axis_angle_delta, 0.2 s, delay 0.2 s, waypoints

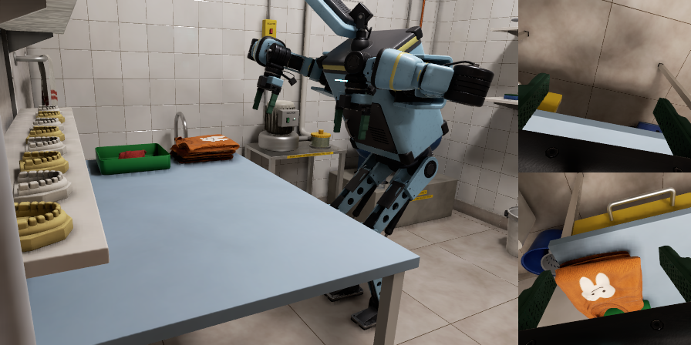R 488 -111 943, 30 0 -95, 1 100 0, 108. L 376 269 913, 7 0 -100, 0 100 0, 110. Base. Camera 1174 1225 1129, -44 -85 -28, -89 45 3

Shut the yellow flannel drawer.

done
